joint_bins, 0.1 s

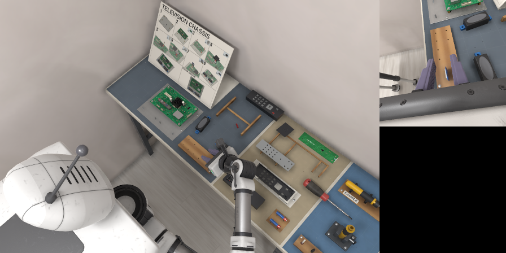R joints 87 81 -88 128 -56 65 -56, 593 23 85, 1 77 -64, 100 -1 0, 28. Torso joints 542. Base. Camera 245 -395 1282, 28 41 -87, 70 -71 -10

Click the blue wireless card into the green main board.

129 127 126 128 127 128 127 66 128 128 128 128
